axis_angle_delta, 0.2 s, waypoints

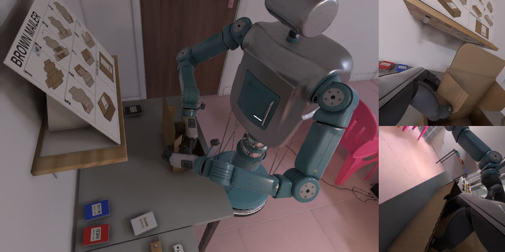R 431 -49 18, 28 -2 -96, 20 98 4, 57, tips 12 11 124, 20 80 125, 4 84 125. L 526 21 132, -18 -87 -45, -98 21 0, 31, tips 15 -22 123, 21 -67 124, 4 -69 125. Base. Camera 776 473 822, -38 -56 -73, -87 48 9

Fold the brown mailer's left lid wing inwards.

right position: 0.0 -0.3 -0.9; rotation: -0.35 0.84 -0.40 0.7; gripper: 5.9; thumb: 0.3 0.0 0.0; index: 0.0 0.3 0.0; middle: 0.0 0.0 0.0
left position: 0.3 -0.5 -0.1; rotation: 0.01 0.37 0.93 0.2; gripper: 2.6; thumb: 0.0 -0.3 0.0; index: 0.0 0.1 0.0; middle: 0.0 0.2 0.0
base: 0.0 0.0 0.0
